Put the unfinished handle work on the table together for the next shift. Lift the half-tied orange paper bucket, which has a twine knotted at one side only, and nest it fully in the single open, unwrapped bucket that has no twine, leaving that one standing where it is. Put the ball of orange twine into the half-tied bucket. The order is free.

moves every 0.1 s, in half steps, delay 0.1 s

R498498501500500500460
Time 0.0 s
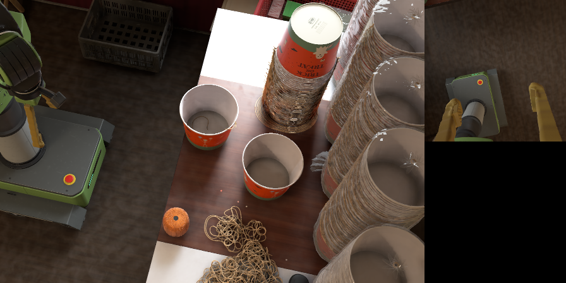C563 R413784403499600500479500402096e323660498

R514502502502502499460
R540510509503504498460
R566520515506504498460
R584524519508506497460
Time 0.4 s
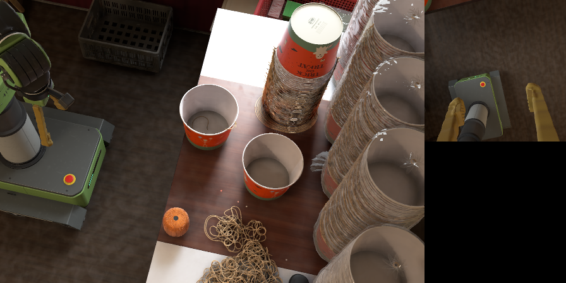C563 R419786404500600501477501403084e326659495

R594526520509508496460
R597526520509508496463
R597526520508508494500
R598526522508508494500
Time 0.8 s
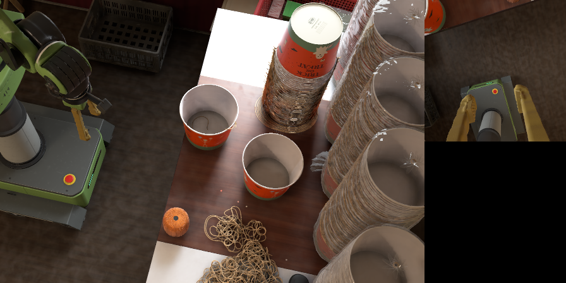C563 R440792408502600507471507404055e338659482

R597528520509508496500
R599526519511508495500
R597526520510510493500
R597526520508510494500
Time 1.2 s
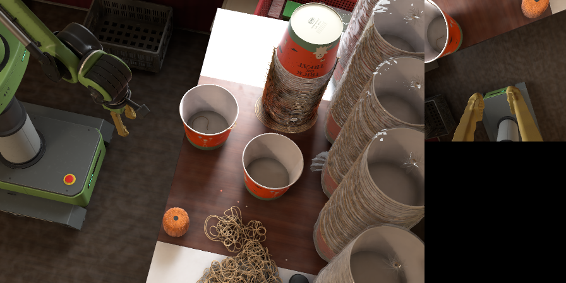C563 R462799413504599513466514407034e354661472

R600526521508508494500
R600528521508508494500
R595530521510510493500
R595534521513512494500
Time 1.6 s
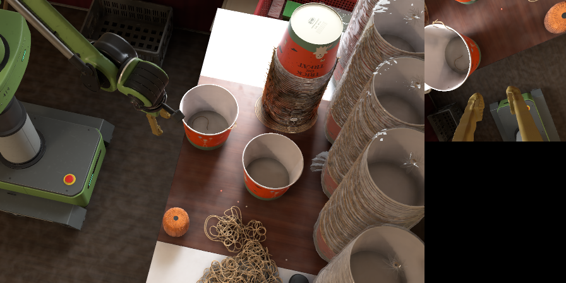C563 R484806418508598518460520410034e370666465

R585546521511510495500
R570562524
R550568523
R527562518
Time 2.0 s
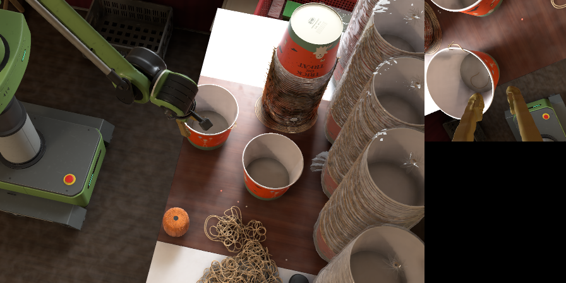C563 R502818423511597523456526414034e387674459

R510538510
R502514503
hold
hold
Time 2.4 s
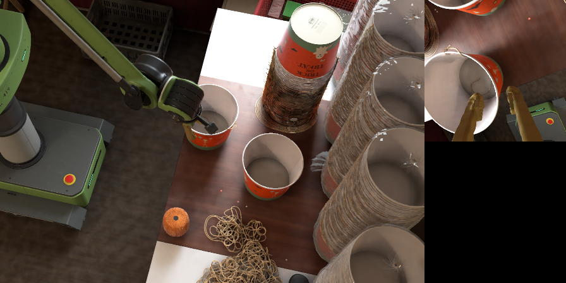C563 R504826425512597523456526414034e394678457

hold
hold
hold
R496494501
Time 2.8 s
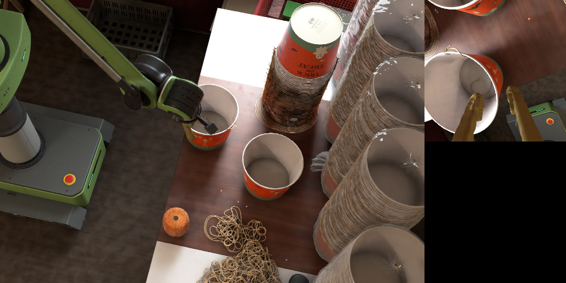C563 R504825425512597523456526414034e394678457

hold
hold
hold
R500518507
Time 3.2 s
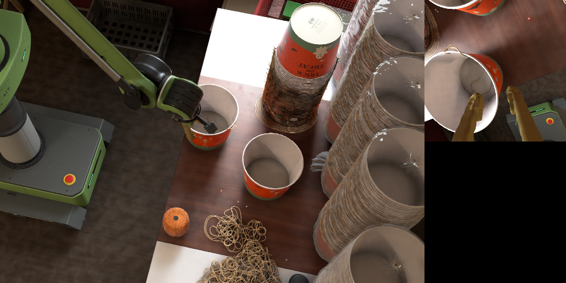C563 R504825425512597523456526414034e393678457

R502538513
R504544512
R502538510
R502534510
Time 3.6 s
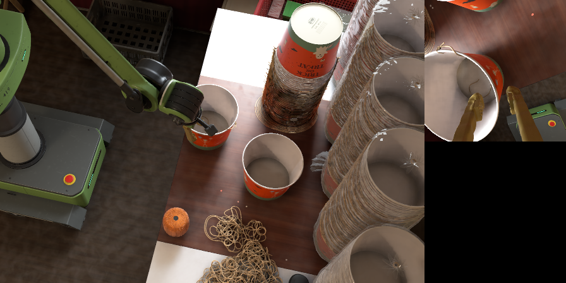C563 R505833427512597523456526414034e397681456

R504532509
R501518504
hold
hold
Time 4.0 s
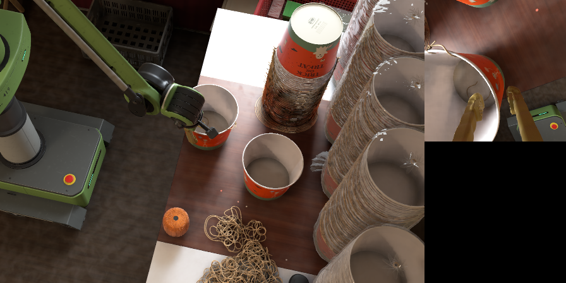C563 R505839428512597523456526414034e402684455

R498498501500500500466
R498498501
hold
hold
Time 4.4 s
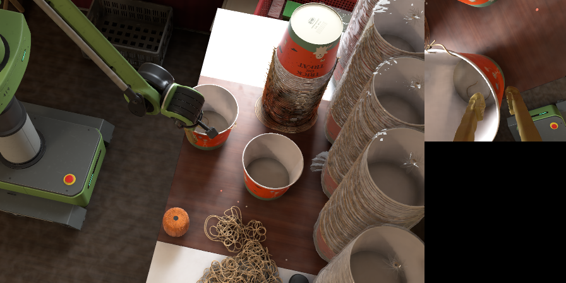C563 R505839428512597523456526414027e402684455

hold
hold
hold
hold
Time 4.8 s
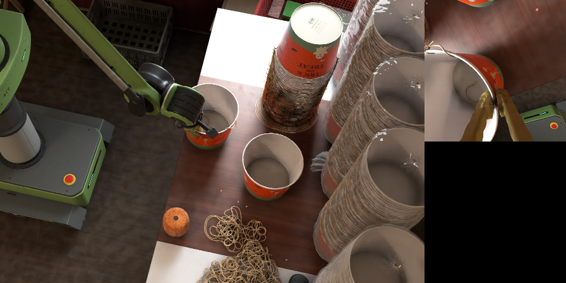C563 R505839428512597523456526414000e402684455

hold
hold
hold
hold
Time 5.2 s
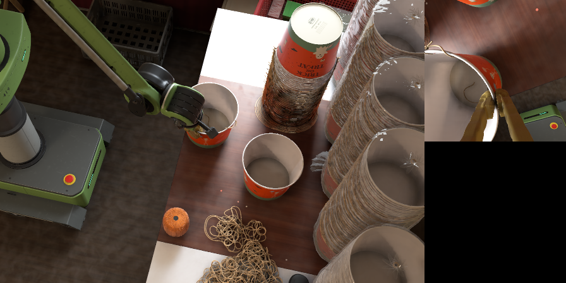C563 R505839428512597523456526414000e402684455

R498470501
R497440500
R497414500
R500402497
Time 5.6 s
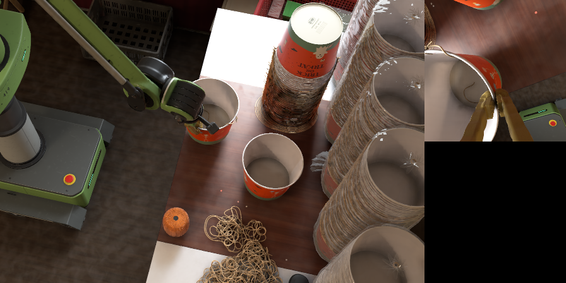C563 R505830428512597523456526414000e398681457

R507396493
R514400485
R529410472
R543422460
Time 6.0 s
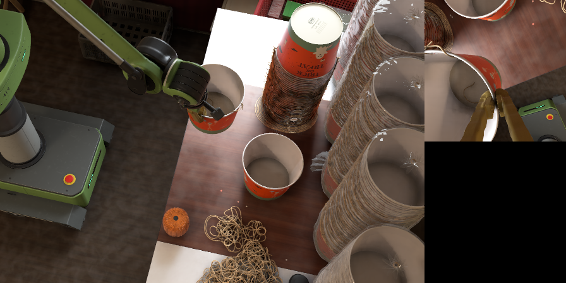C563 R508809426511597523456526414000e388674461

R558442447
R567460436
R573478430
R576490430
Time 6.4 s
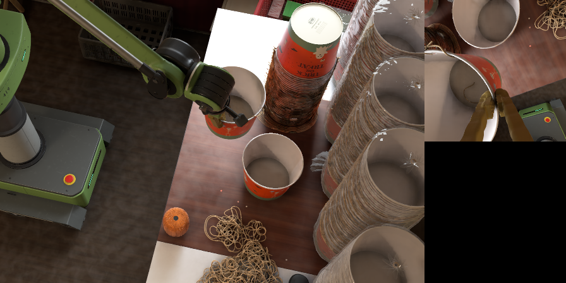C563 R521797414511597523456526414000e392677457

R576496430
R574500431
R573500430
R572502432
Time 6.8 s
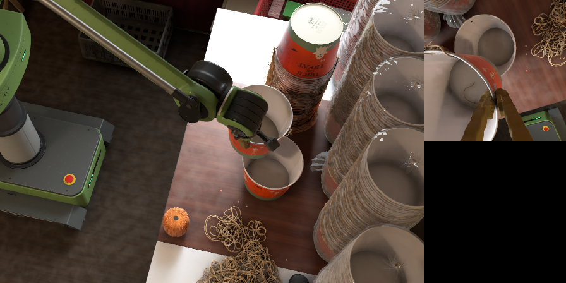C563 R538797398511597524456526414000e406689448

R560500443
R545500456
R523498477
hold
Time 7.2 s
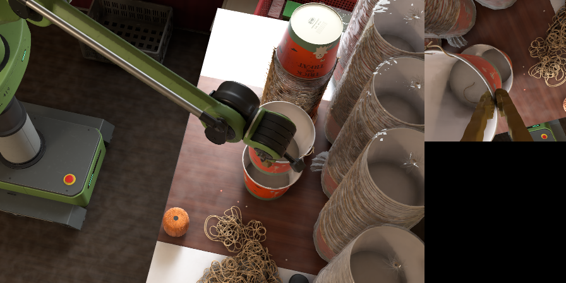C563 R550797387511597523456526414000e417703440

R498498501
hold
hold
hold
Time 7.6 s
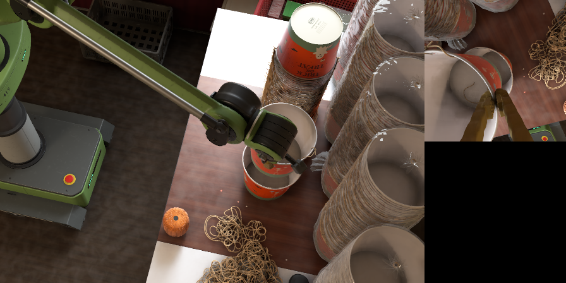C563 R551798387512597523456526414000e417704440

R497522500496500501500
R498552497494500502500
R499574498495500503500
R499588498497500502500
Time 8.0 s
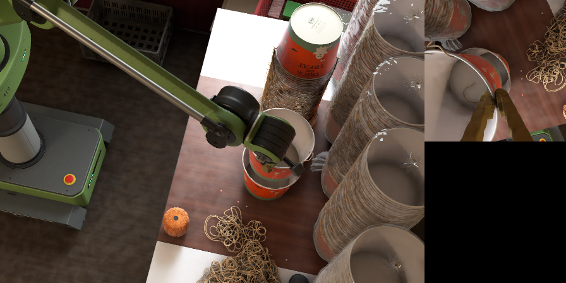C563 R550806387511597520456523413000e418705440

R500590500
R498584501
R498566501
R500548500
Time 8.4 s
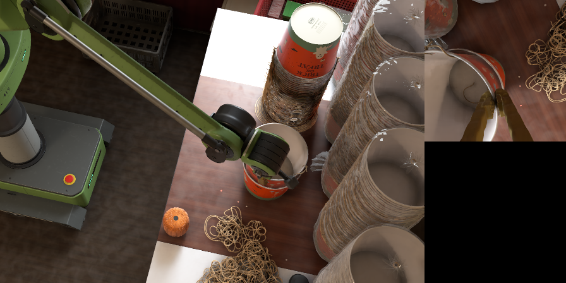C563 R551825387510598519456522413000e423711438

R499536498
R497530500500500500516
R497514500
hold
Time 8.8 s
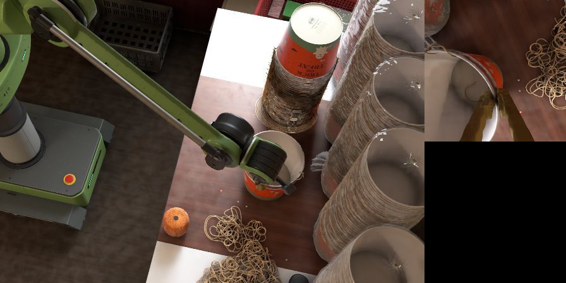C563 R550833386510598519456522413008e425715437

hold
hold
hold
hold
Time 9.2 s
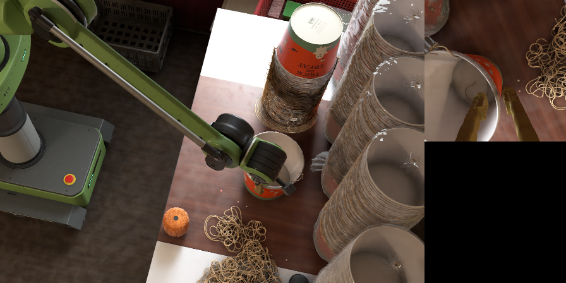C563 R551834386510598519456522413022e425716436

R498498501
hold
hold
hold
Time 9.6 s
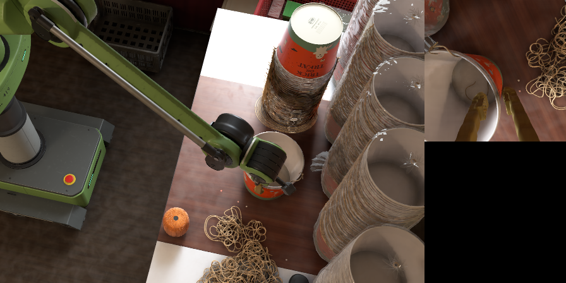C563 R551834386510598519456522413022e425716436

R496468498
R489442495
R455444485497500502500
R423464473492500503540
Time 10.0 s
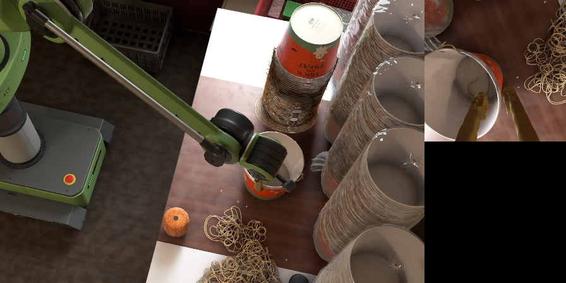C563 R549826386510598519456521413022e424713437

R405480469491500504540
R398492469489500505540
R397500467490500507540
R394498467490500507540
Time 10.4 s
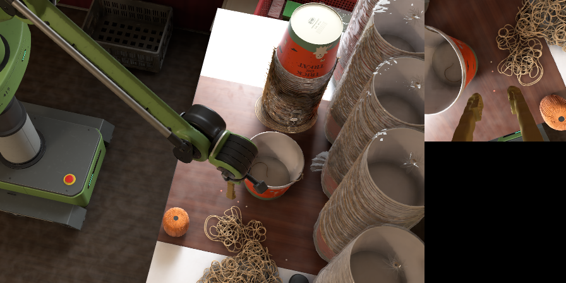C563 R528823379507599512455514412041e412700438

R397500467490498507540
R397504467489500508540
R401518467489500508533
R409538471489500508500
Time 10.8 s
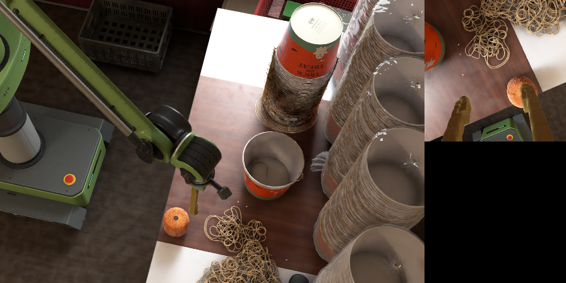C563 R505824372503600504455505411077e401690439

R431566478
R454584486
R477580492
R491562497
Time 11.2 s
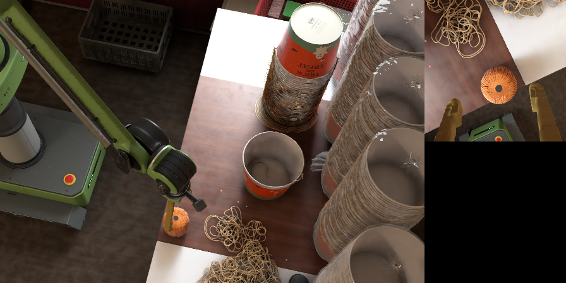C563 R492840367501600500454501411096e400690436

R497534500
hold
hold
R498498501
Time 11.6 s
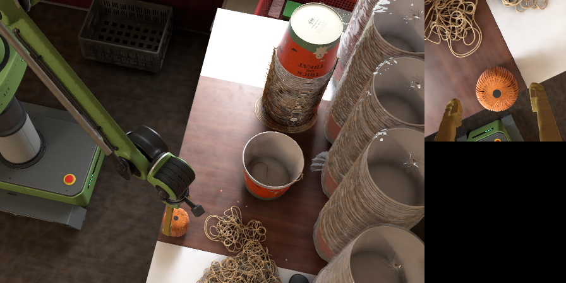C563 R492846367500600500455500411096e403695433

hold
hold
R496520498
R495542496
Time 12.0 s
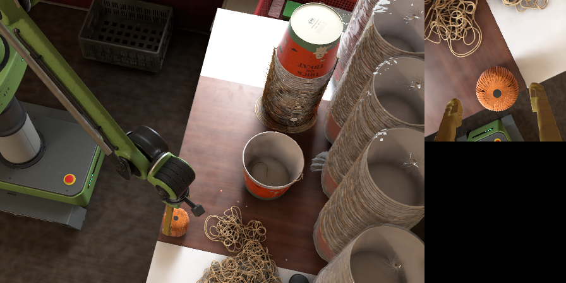C563 R492848367500600500455500411096e404696432

R497554495
R497554500
R497552500
R497544500
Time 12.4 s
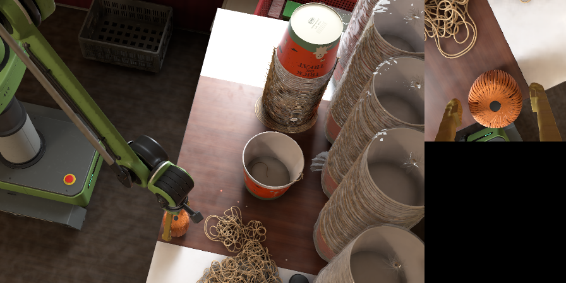C563 R491859367500600500455500411096e407701429

R497524500
hold
hold
R500496500500500500466
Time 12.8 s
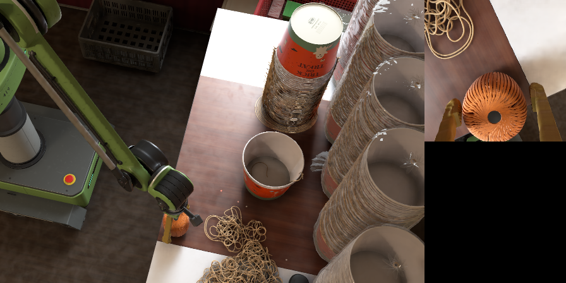C563 R491864367500600500455500411096e410704427

hold
hold
hold
hold
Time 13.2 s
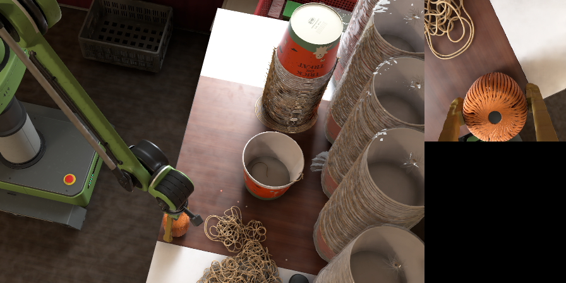C563 R491864367500600500455500411081e410704427

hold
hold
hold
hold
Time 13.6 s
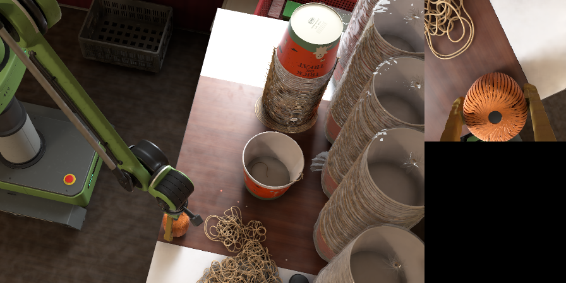C563 R491864367500600500455500411078e410704427

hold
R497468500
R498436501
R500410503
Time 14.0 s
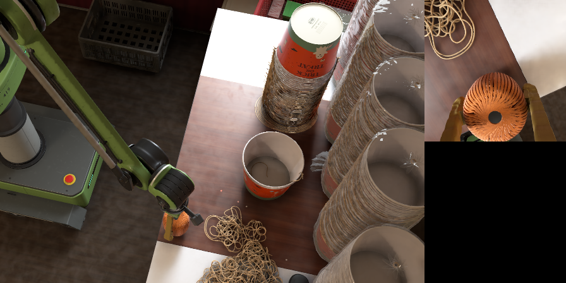C563 R491860367500600500455500411078e409703428

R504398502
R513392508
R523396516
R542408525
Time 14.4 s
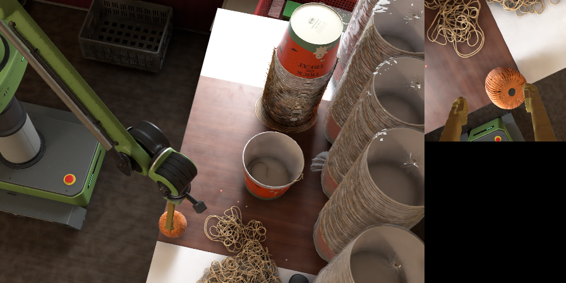C563 R493838368500600500454500411079e401692435

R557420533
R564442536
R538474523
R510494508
